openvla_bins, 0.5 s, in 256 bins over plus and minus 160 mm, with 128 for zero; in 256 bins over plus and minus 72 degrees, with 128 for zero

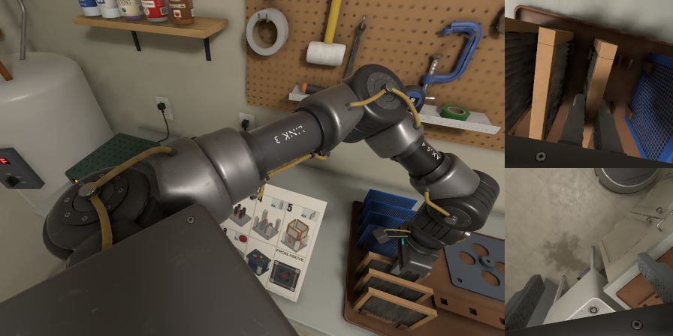R 466 409 74, 0 73 68, -59 -55 59, 110. L 366 252 600, 0 72 69, 35 -65 68, 11. Base. Head 54 43. Camera 1588, 0 -73 -68

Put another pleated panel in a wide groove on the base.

128 128 128 128 128 128 255 128 88 91 128 128 128 1 128 128 128 128 128
